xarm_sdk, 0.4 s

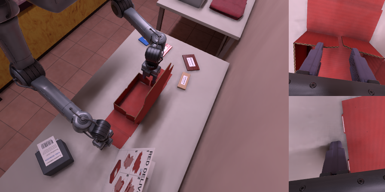R 353 -306 812, 0 -3 -100, 0 100 -3, 0. L 358 124 886, 1 2 -100, 100 0 1, 52. Base. Camera 572 -433 1732, -18 45 -87, 85 51 9
right.set_servo_cartesian([353.1, -306.0, 812.3, -178.0, 0.1, 179.8])
right.set_gripper_position(0)
left.set_servo_cartesian([357.8, 123.9, 885.7, 179.3, -1.1, 89.7])
left.set_gripper_position(470)
base.move(0.0, 0.0, 0.0)

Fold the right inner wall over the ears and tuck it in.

right.set_servo_cartesian([354.7, -297.4, 811.4, -177.7, -0.3, 179.3])
left.set_servo_cartesian([348.3, 120.8, 870.9, 180.1, -0.3, 89.6])
left.set_gripper_position(508)
base.move(0.1, 0.0, 0.0)
